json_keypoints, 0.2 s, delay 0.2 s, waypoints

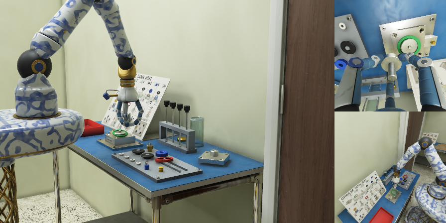R 450 91 95, 1 1 -100, 63 78 1, 40, tips 0 -24 145, 25 14 145, -27 15 145. Base. Camera -327 -1491 472, 51 84 -19, 85 -52 0
{"arm": {"points": [448.9, 90.4, 214.5, 431.0, 68.2, 94.2, 468.3, 114.5, 94.9], "thumb": [0.0, -24.2, 145.2], "index": [24.5, 14.1, 145.4], "middle": [-26.8, 15.0, 145.4]}, "base": [0.0, 0.0, 0.000]}

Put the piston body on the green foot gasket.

{"arm": {"points": [436.2, 146.5, 215.8, 423.0, 131.3, 95.3, 451.7, 166.4, 96.3], "thumb": [0.0, -5.8, 136.3], "index": [-0.2, 1.7, 133.3], "middle": [-1.4, 0.5, 132.9]}, "base": [0.1, 0.4, 0.000]}
